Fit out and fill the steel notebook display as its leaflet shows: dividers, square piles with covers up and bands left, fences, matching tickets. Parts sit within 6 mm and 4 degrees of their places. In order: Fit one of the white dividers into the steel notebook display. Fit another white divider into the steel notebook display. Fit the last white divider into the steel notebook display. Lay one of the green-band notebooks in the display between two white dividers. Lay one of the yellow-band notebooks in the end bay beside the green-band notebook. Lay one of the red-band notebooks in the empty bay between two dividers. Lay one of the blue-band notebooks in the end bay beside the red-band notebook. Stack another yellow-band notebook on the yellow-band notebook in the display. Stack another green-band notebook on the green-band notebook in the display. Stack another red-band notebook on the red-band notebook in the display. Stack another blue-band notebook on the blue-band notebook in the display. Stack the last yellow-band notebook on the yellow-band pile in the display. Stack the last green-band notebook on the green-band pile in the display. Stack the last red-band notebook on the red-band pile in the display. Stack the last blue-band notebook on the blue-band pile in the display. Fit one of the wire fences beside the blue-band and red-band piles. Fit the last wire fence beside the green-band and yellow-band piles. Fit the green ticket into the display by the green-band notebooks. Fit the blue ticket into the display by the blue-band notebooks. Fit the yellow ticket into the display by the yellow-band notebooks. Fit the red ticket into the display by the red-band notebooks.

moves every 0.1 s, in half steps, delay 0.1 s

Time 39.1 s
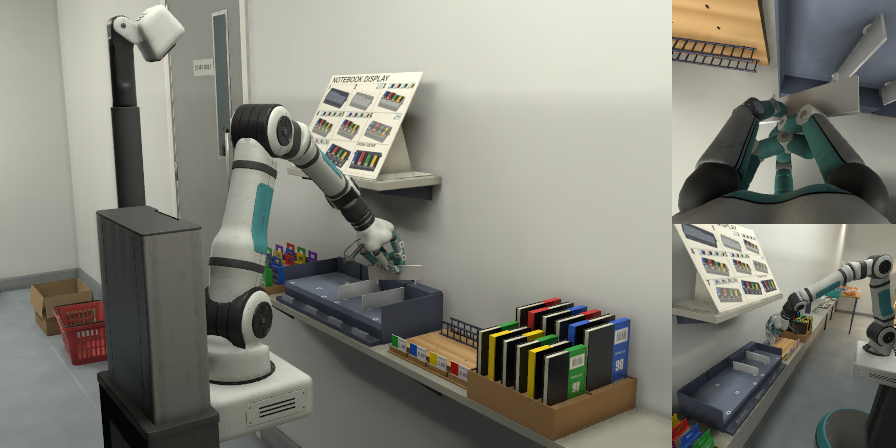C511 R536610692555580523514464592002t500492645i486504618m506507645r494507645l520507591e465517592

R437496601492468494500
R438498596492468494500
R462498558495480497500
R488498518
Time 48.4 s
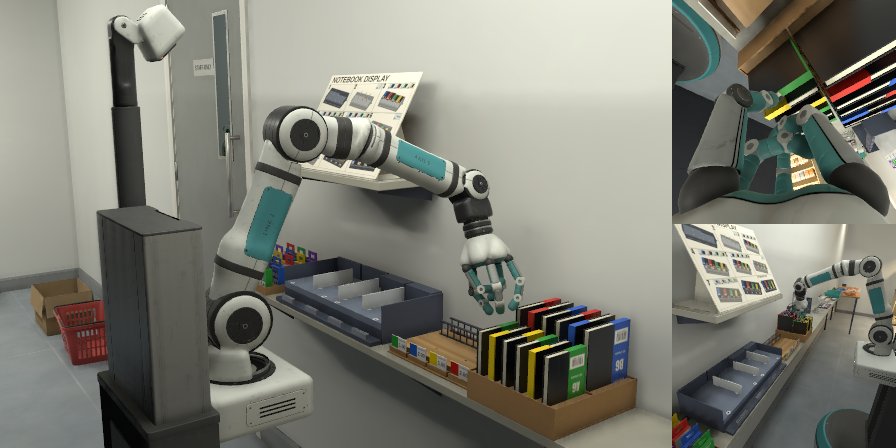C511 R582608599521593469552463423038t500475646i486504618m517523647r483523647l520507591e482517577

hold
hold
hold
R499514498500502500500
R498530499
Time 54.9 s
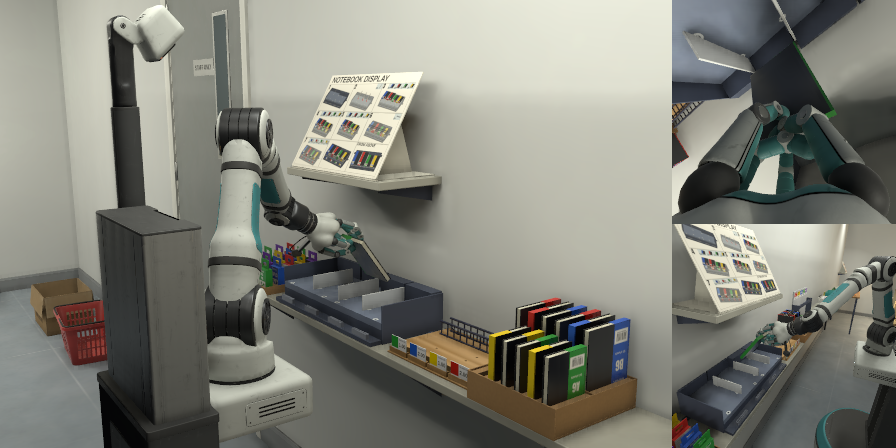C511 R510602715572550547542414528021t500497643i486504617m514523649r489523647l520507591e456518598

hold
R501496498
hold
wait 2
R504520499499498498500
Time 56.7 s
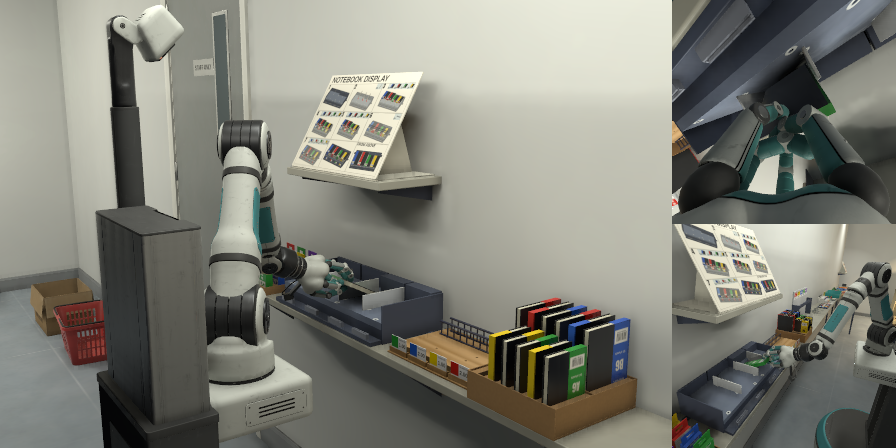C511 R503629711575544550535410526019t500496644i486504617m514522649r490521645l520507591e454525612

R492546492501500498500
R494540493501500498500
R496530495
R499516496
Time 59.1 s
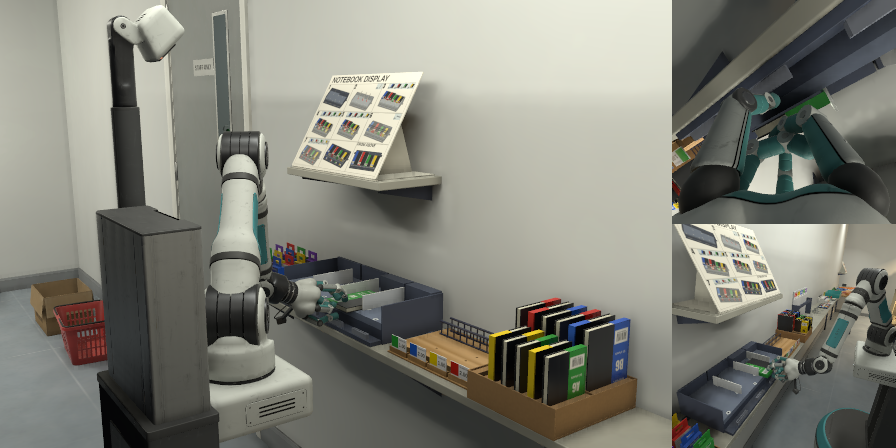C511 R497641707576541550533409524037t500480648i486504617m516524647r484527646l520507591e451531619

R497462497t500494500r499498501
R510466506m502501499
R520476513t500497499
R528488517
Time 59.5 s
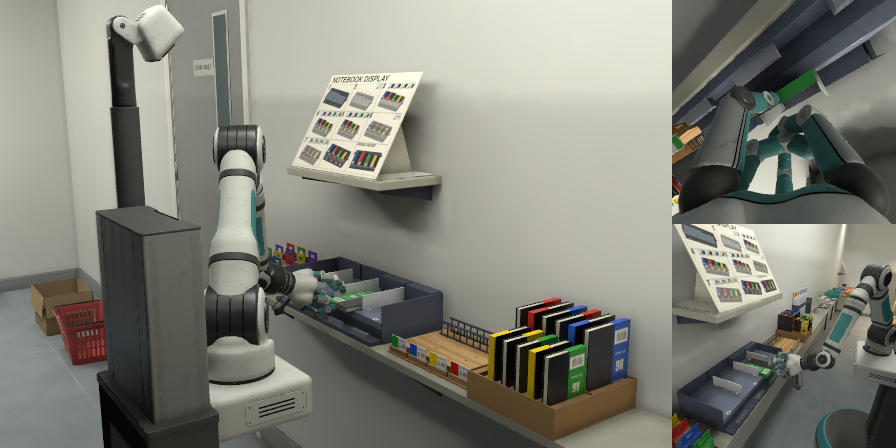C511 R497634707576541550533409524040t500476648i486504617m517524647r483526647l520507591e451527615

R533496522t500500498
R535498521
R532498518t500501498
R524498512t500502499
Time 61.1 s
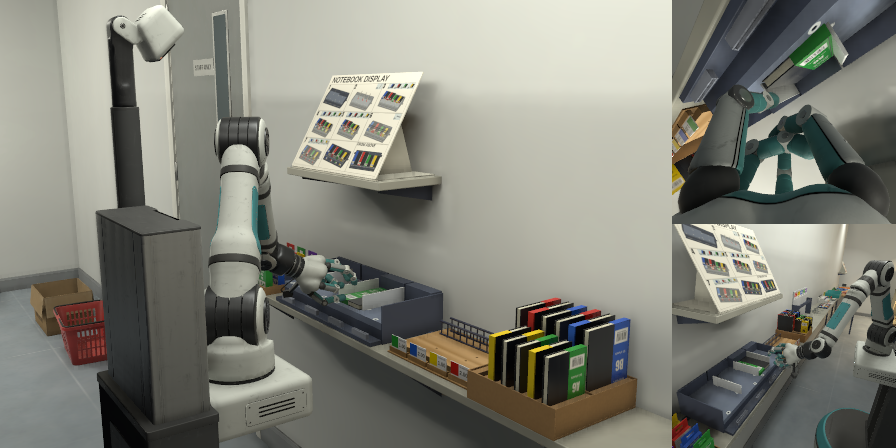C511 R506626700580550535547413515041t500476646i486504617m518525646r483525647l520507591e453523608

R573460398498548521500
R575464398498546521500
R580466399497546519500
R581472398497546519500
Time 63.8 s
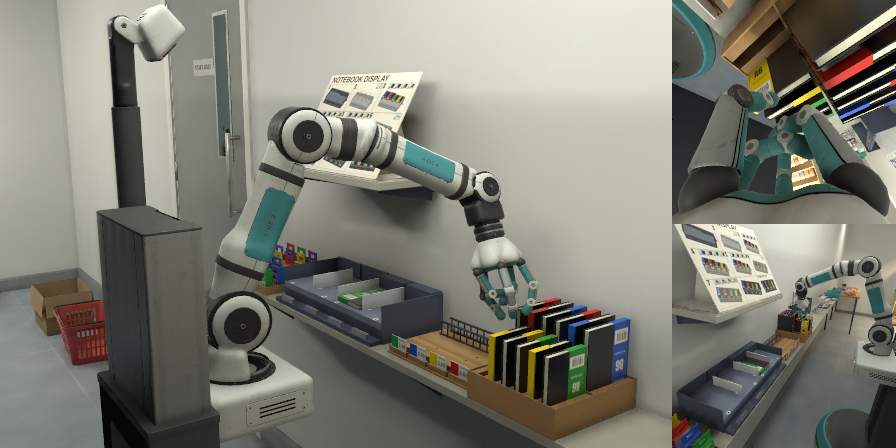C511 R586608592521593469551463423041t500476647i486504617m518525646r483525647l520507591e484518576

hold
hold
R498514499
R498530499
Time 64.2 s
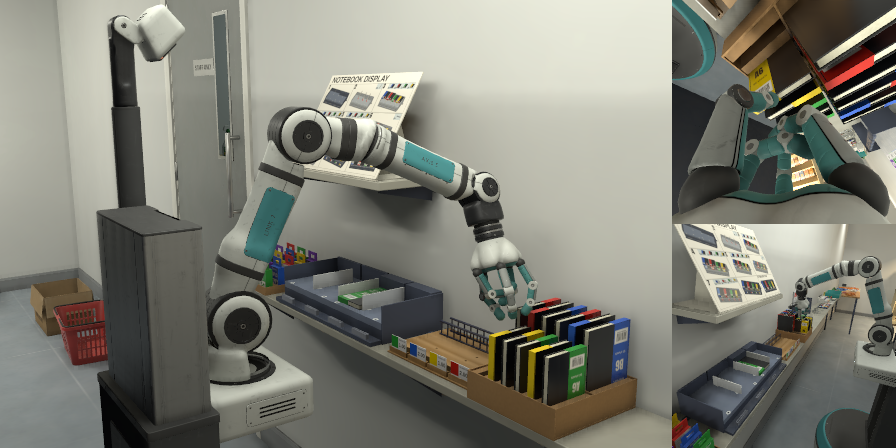C511 R586609592521593469551462423041t500476647i486504617m518525646r483525647l520507591e483518576

R498534499
R498530499
R498526499
R500526500
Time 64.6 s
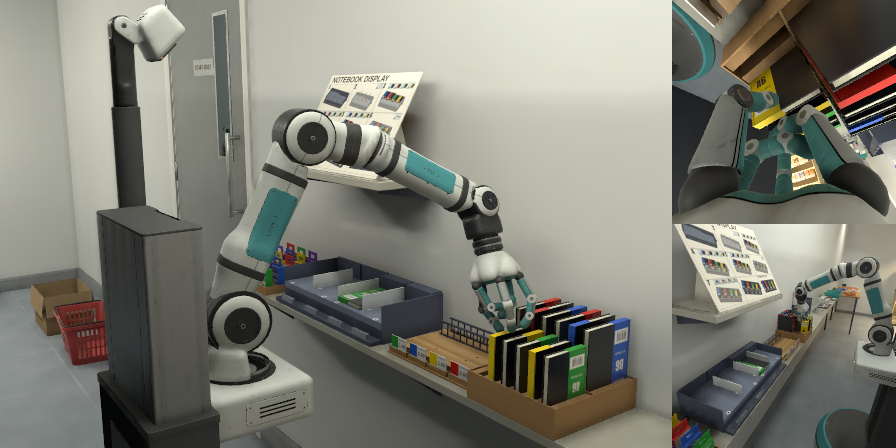C511 R586616593521593469551462423041t500476647i486504617m518525646r483525647l520507591e485518577

R499528498
R499526498
R498514499r499500500
hold
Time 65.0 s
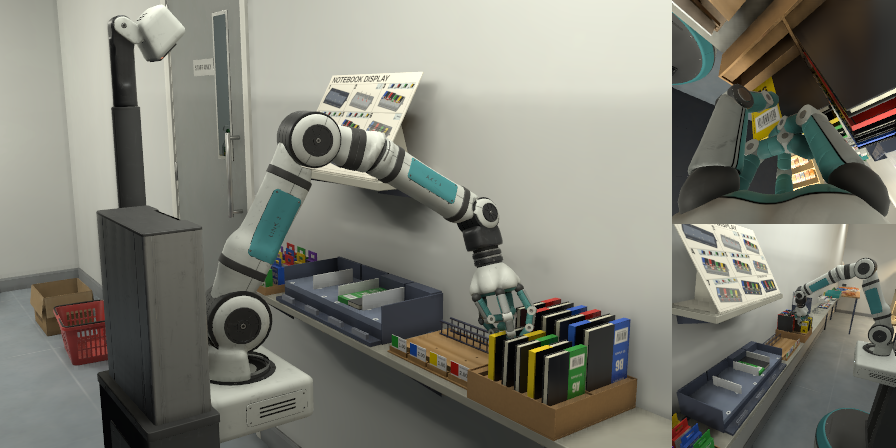C511 R586622593521593469551462423041t500476647i486504617m518525646r483525647l520507591e488520578

Rr499499500
hold
Rt500509500m496494501r504494501
Rt500515497
Rt500518494m492489495r509489495
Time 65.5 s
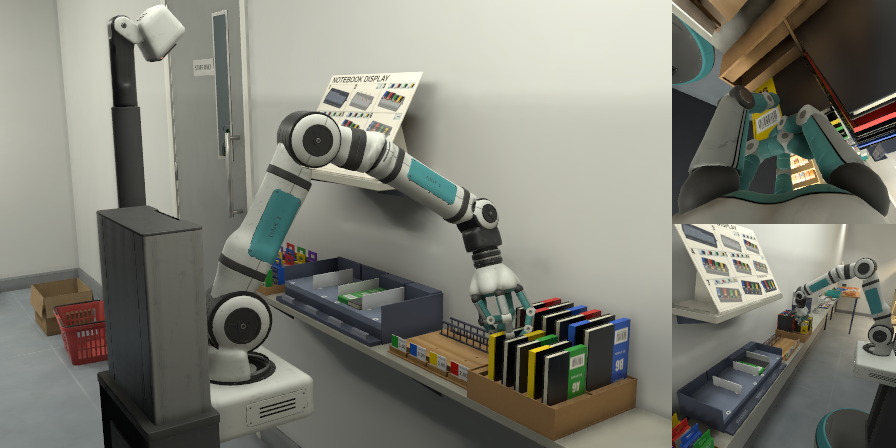C511 R586622593521593469551462423035t500480647i486504617m516523647r483522647l520507591e488520578

Rt500520490m491488493r509488493
Rt500519489m491488493r509488493
R499498498t500518490m492488492r509488492
Rt500520486r508488492
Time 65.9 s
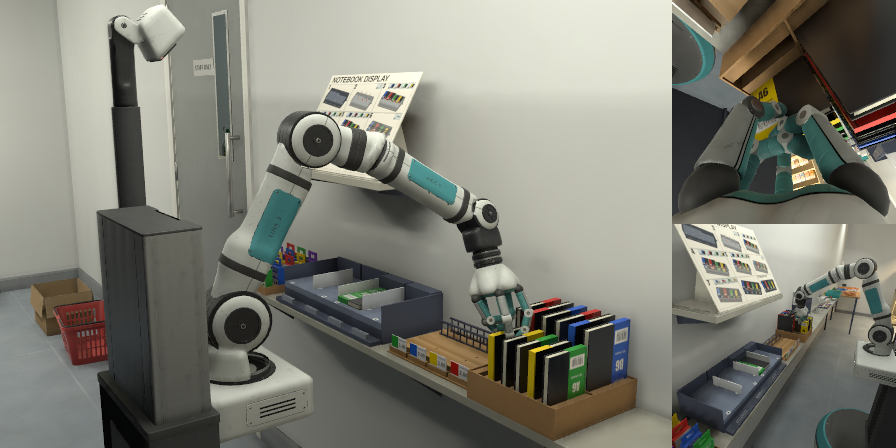C511 R586622593521593469551463423019t500492644i486504617m512518645r488518646l520507591e488520578

Rt500523483
hold
Rm493486492
Rt500521484r507485492
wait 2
R499468498
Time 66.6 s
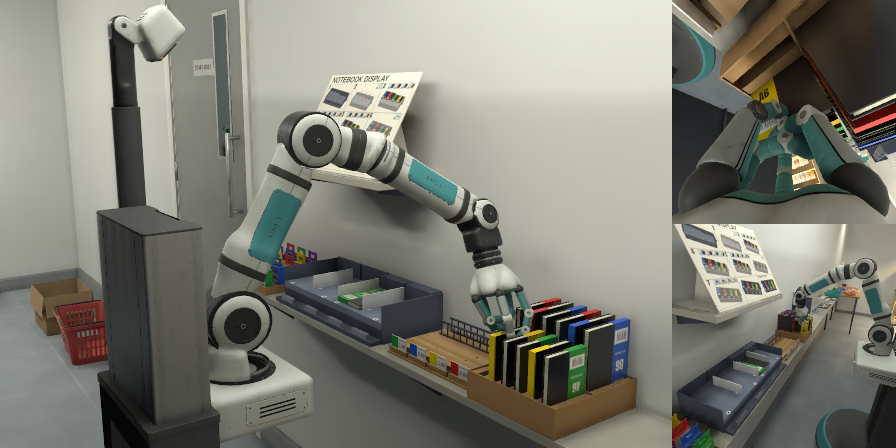C511 R586622593521593469551463423019t500495644i486504617m512520646r488520646l520507591e488520578

R499436498
R497422497
R498424499
R496430501497490503500
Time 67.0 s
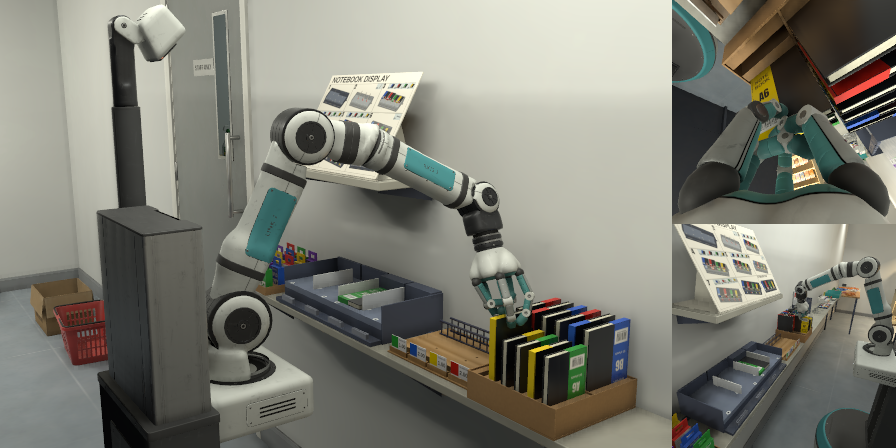C511 R586612593521593469551463423019t500494644i486504617m512520646r488520646l520507591e484518576

R490440509491476507500
R476458525484458511500
R464474543477440515500
R455486554469428515500
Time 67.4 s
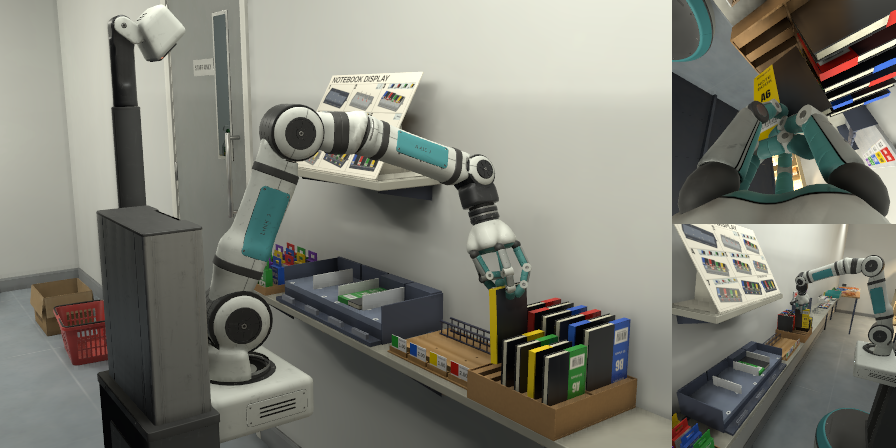C511 R583599596522592467566461436019t500495644i486504617m512520645r488520646l520507591e479516576

R452492559463422515500
R453498563460422513500
R456500564458424512500
R456502564457426510500
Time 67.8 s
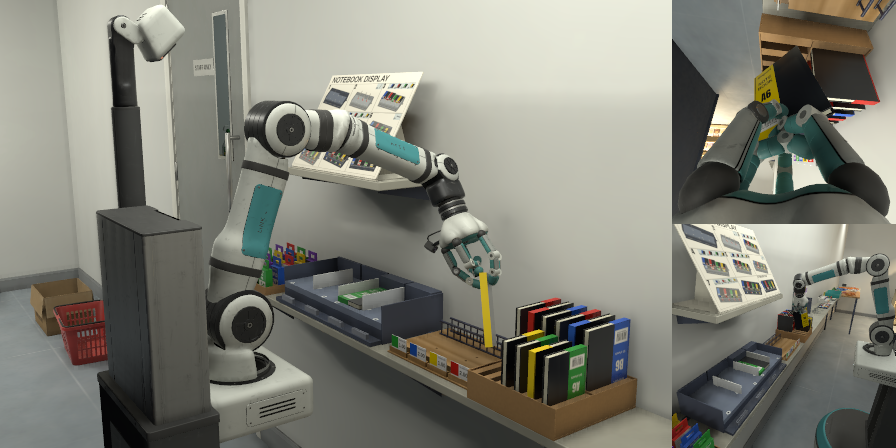C511 R574597609534585459592461494019t500495644i486504617m512520646r488520646l520507591e473515578

R456504566457426508500
R454504565456424506500
R454504565454426507500
R453504563454428507500
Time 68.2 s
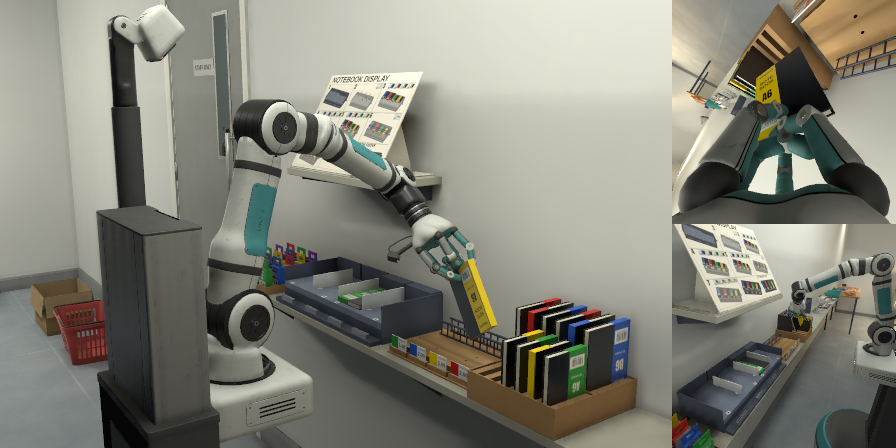C511 R565598624554573457578476557019t500495644i486504617m511520645r488520646l520507591e468514580

R454506565452426505500
R453504563451426503500
R451504564451428503500
R451506564451428501500
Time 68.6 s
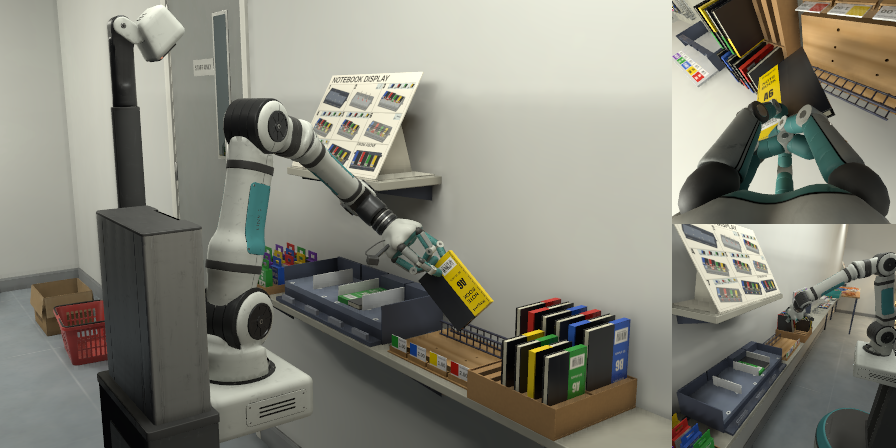C511 R555599639573561468534508594018t500494644i486504617m511520645r488520646l520507591e463513581

R453506563449428498500
R453506563451428495500
R451506564451430495500
R449506562448430494500
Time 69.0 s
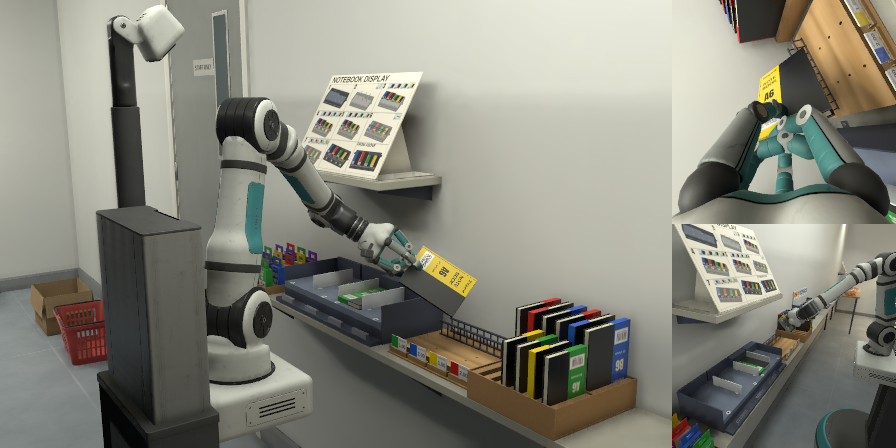C511 R545600655585552490482545587018t500495644i486504617m511520645r488520646l520507591e459513581

R449506562448430492500
R449506562449430489500
R449508562451428487500
R449508562450428485500
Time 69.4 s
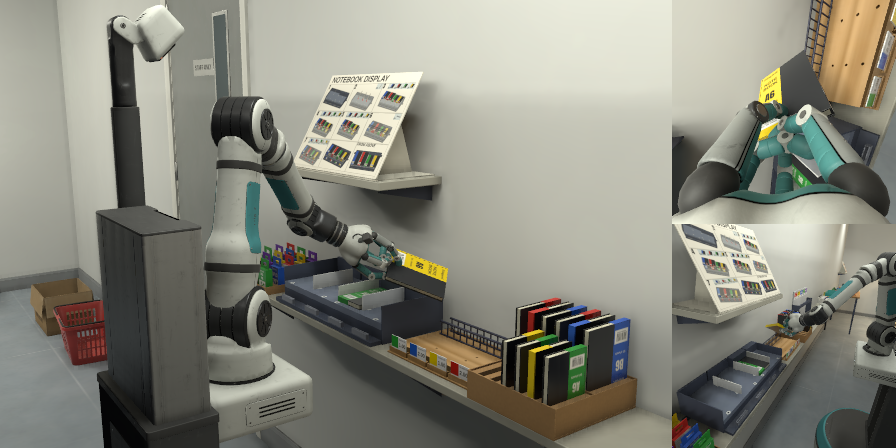C511 R534602670586548517450575543018t500495645i486504617m511520645r488520646l520507591e457513580

R448508560451430482500
R454508552460438482500
R461508540469450486500
R479502521483472492500
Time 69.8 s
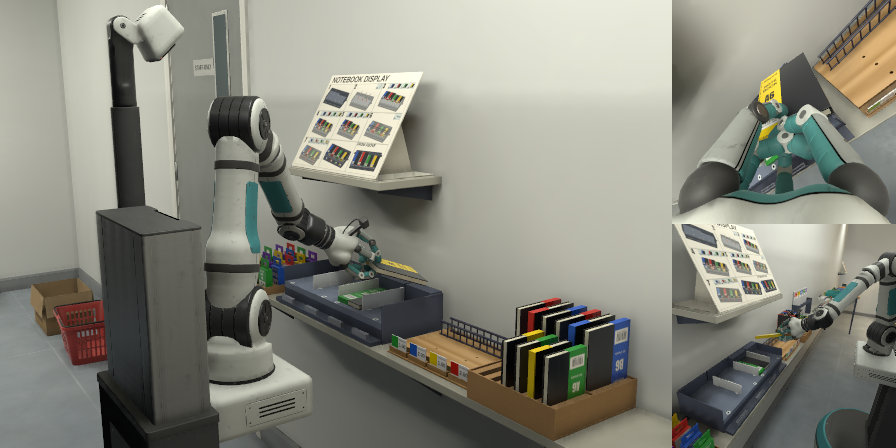C511 R523604683578549539450586491018t500495645i486504617m511520645r488519646l520507591e456512579

R495498505495490497500
R501496498
hold
hold
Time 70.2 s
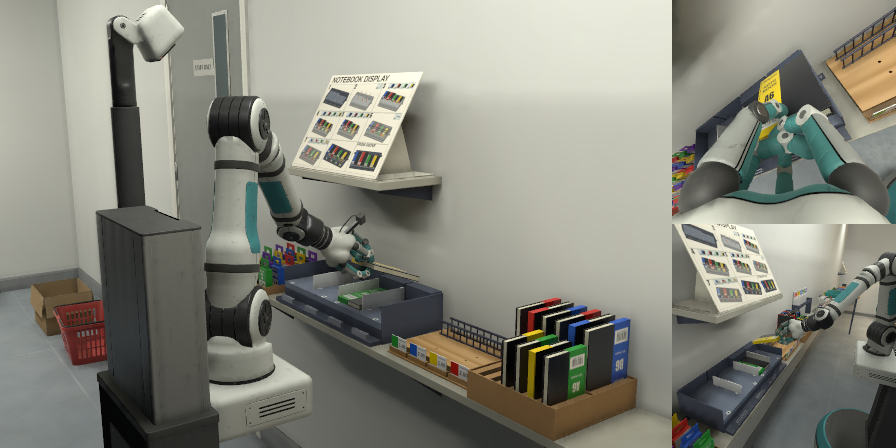C511 R519605688573550547458587473018t500494645i486504617m511520645r488519646l520507591e456512579

hold
R501496498
hold
hold
R501498498
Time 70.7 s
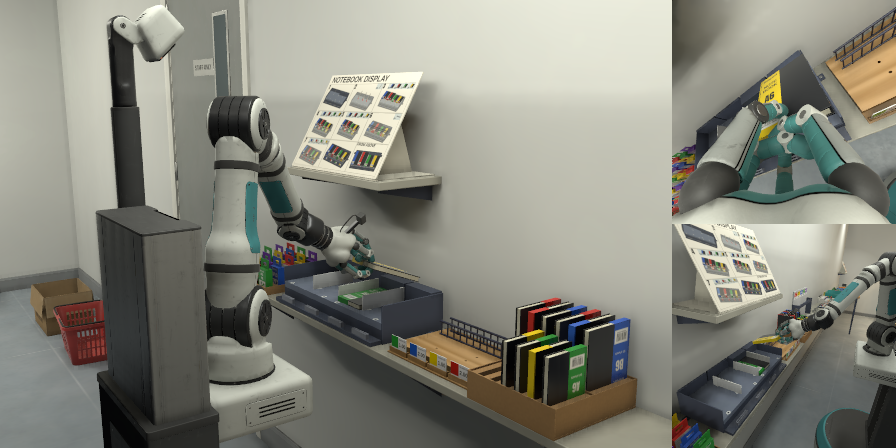C511 R520605688572550547458587473018t500495645i486504617m511520645r488519646l520507591e456512579

hold
hold
R496516495503498495500
R491534490506496490500
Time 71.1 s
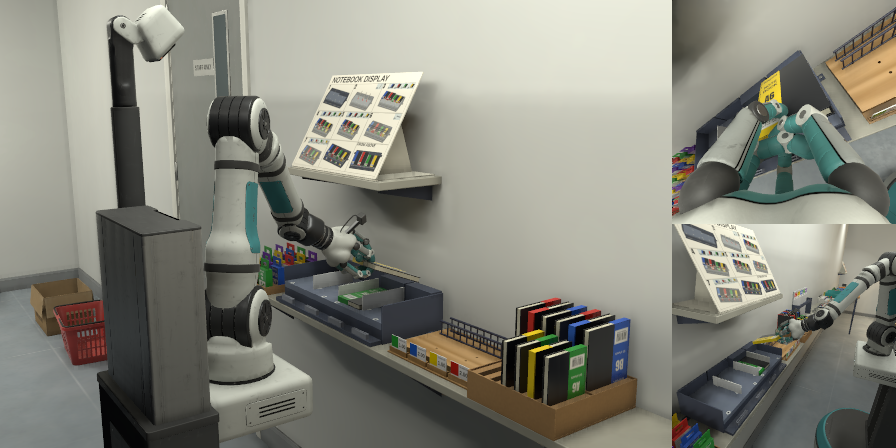C511 R520606688573549548458587473018t500494645i486504617m511520645r488519645l520507591e456512579

R489542491507496488500
R490542493507496488500
R492544492506496490500
R494546493504496493500
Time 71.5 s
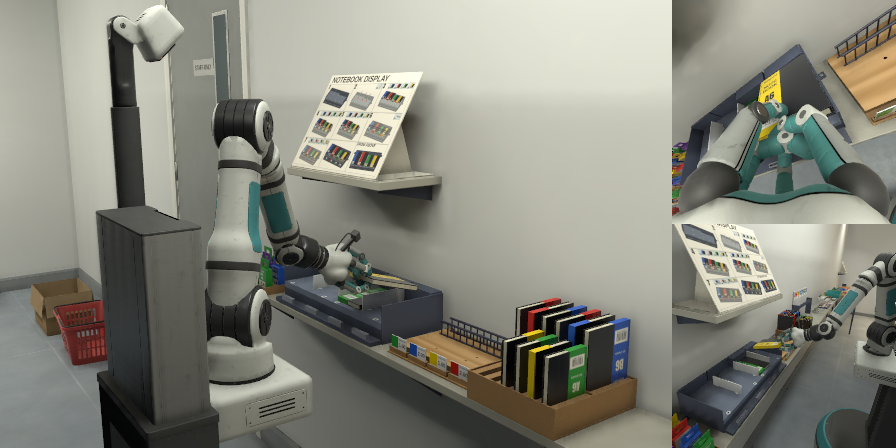C511 R518615687575541552467591476018t500494645i486504617m511520645r488519645l520507591e457514585

R496550495
R499552496
R499546496
R499538496
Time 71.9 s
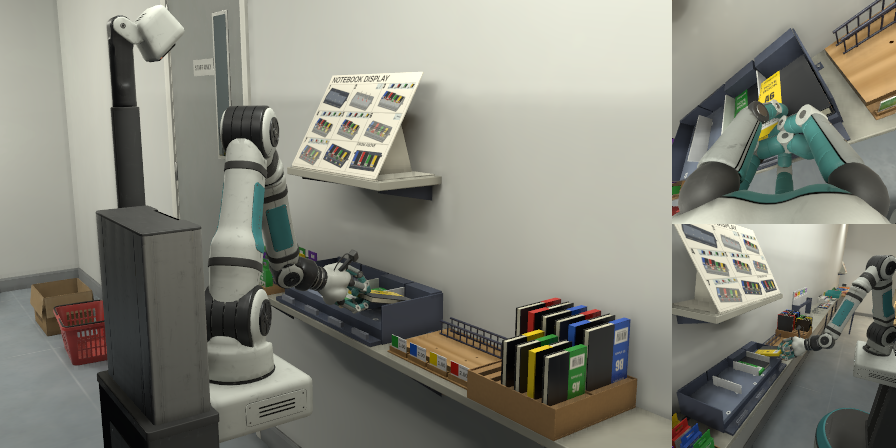C511 R517627686575539553469592476018t500495645i486504617m511520645r488519645l520507591e459517595

R496536495
R494538493
R492534492
R494526493
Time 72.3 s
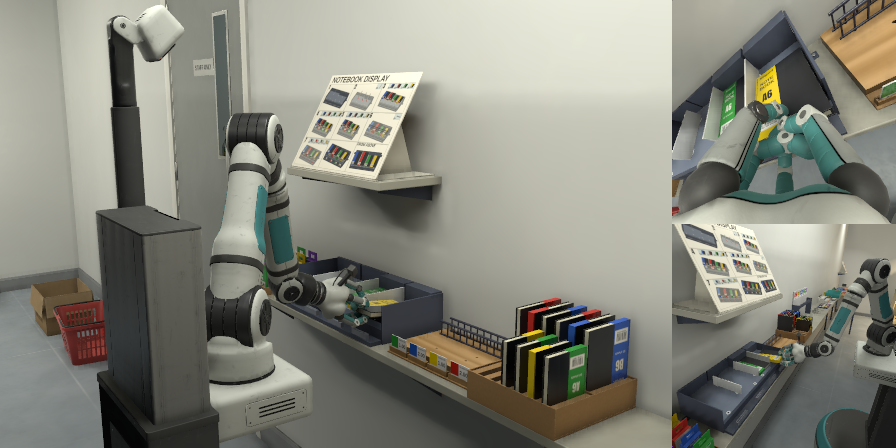C511 R516635685575539553469592477018t500496644i486504617m511521646r488520646l520507591e460521603

R498514494
hold
R499500498
hold
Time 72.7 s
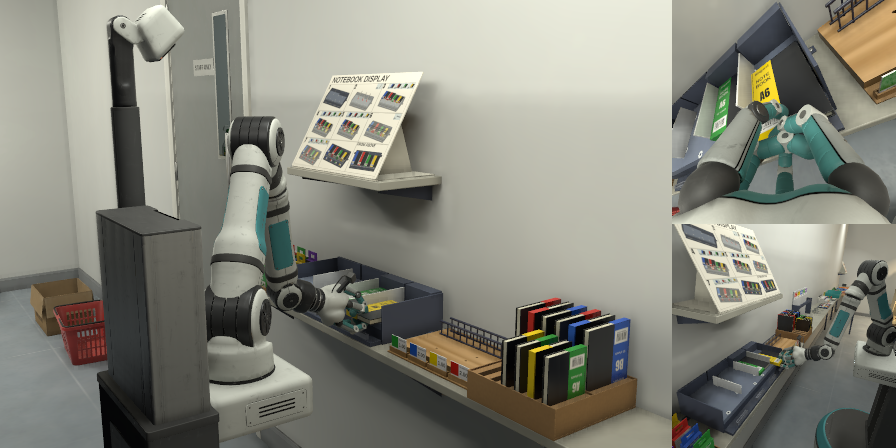C511 R516638685575538554470592477019t500495643i486504617m511521646r488521646l520507591e460523607

R499498498t500502498m503503499r498502499
Rt500488503m505505499r495505499
R499498498499500502500m507503499r494504499
Rt500488503m510503499r492503499
R501498498500500500500t500488502m505502501r496502500
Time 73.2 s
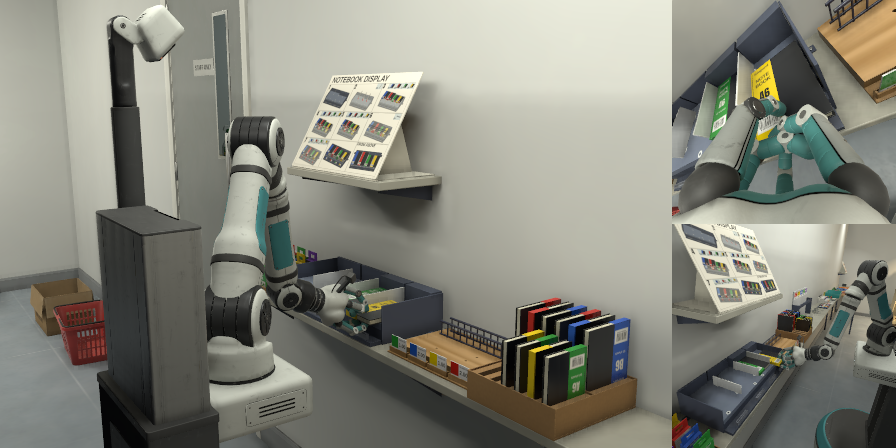C511 R516638685575539553469592477031t500487645i486504617m515525645r484524646l520507591e460523607

Rt500488501m501500501r499500501
R499498498t500494500m498499502
Rr502499501
hold
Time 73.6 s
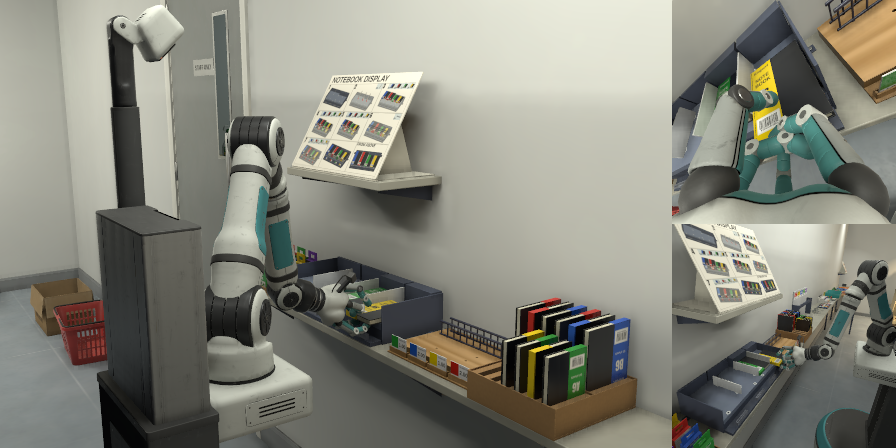C511 R516638685575539553469592476044t500474647i486504617m519526646r481526646l520507591e460523607

hold
R489502489
R476506482
R470502475500502500500
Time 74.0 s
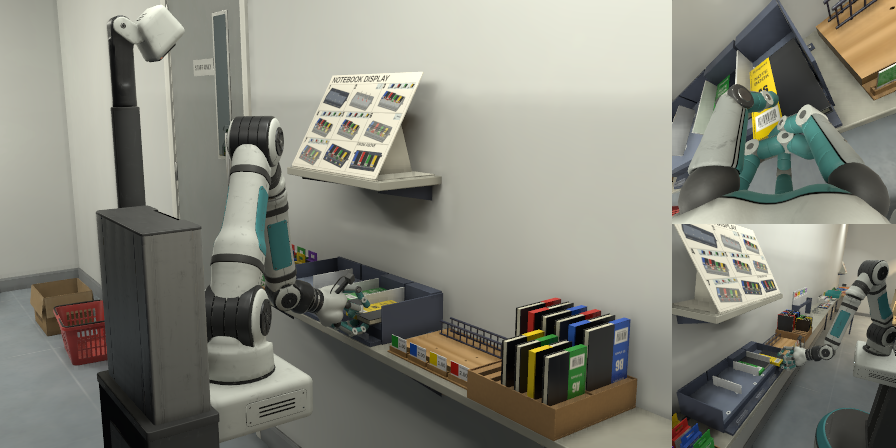C511 R514639684575539553469592476042t500475647i486504617m518525647r482525647l520507591e460523607

R473494472500506500500
R488478472502516499500
R505468474502524501500
R517474487501520502500
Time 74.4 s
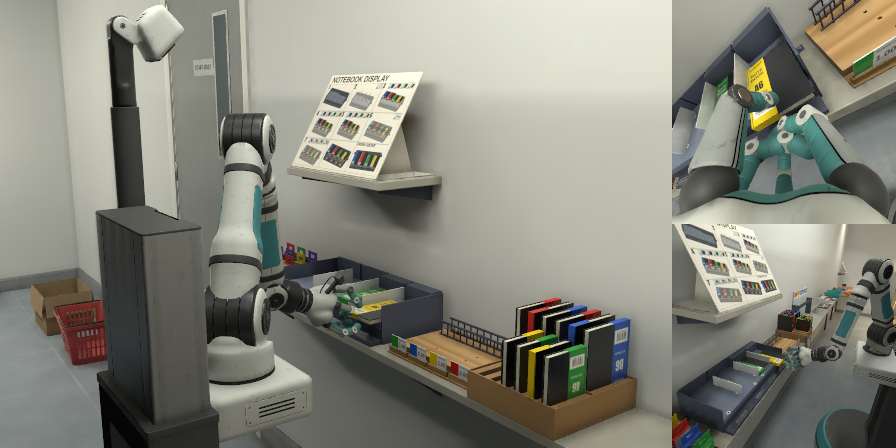C511 R510636678579538547467592480042t500475647i486504617m518525647r482525647l520507591e456521604

R528486503500512500500
R533492516
R537496521
R538498523r499499500
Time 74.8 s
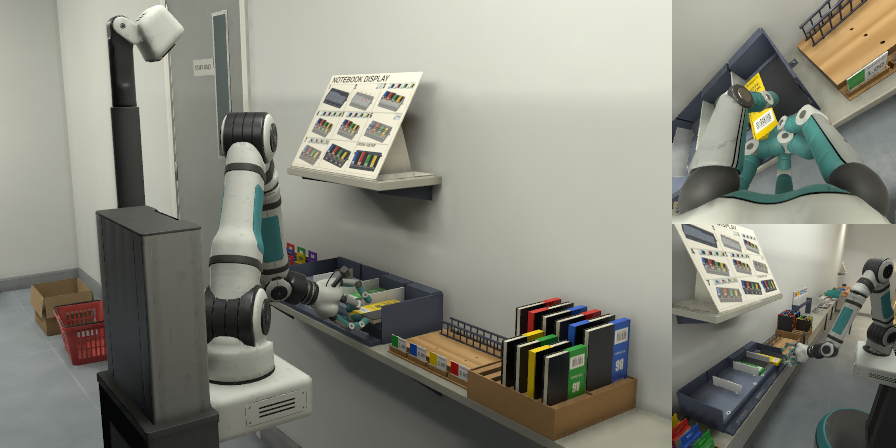C511 R516633679582539541465592483042t500475647i486504617m518525647r482525647l520507591e457520603

R535498521r499498500
R528498517
R520498511
R509498504
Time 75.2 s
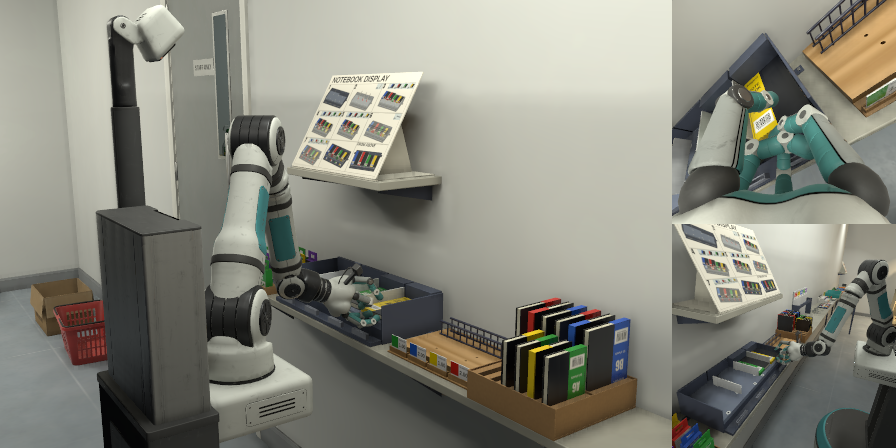C511 R523634684583539541465592482041t500475647i486504617m518525647r482524647l520507591e461522606

Rr500500501
Rr500501501
Rr500501502
R501496498
R481488485502502501500r499501502
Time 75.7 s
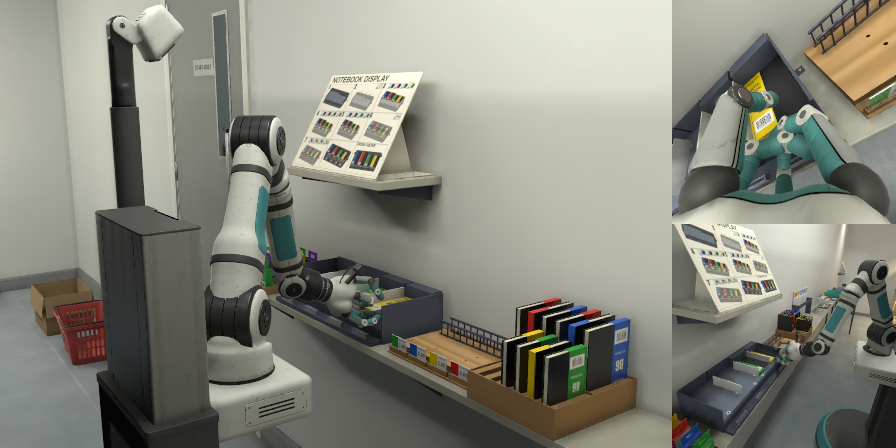C511 R523633684582539541465592482041t500475647i486504617m518525647r482525647l520507591e461522606

R460478470507506502500r499500501
R463470465519518507500r500499499
R483468468533534514500
R504462463549548519500
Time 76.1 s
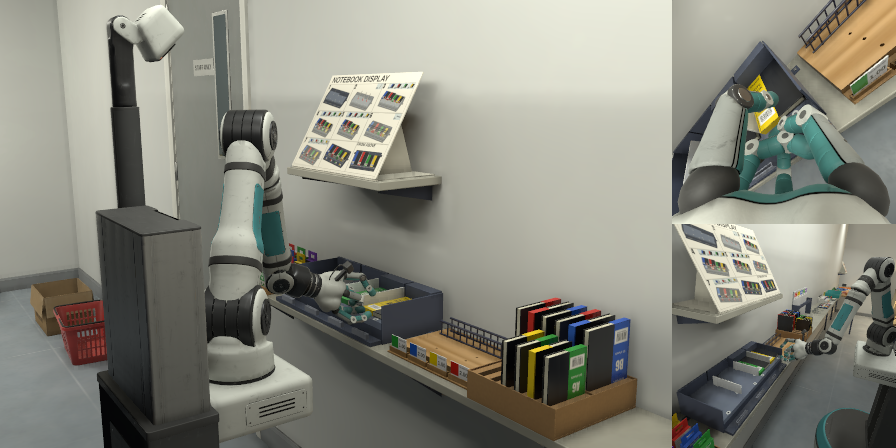C511 R517628679584539537460592496042t500475647i486504617m518525647r482525648l520507591e458519601

R522454454558558521500r500500499
R538454450559564519500
R548458449561566516500
R559464450560566512500
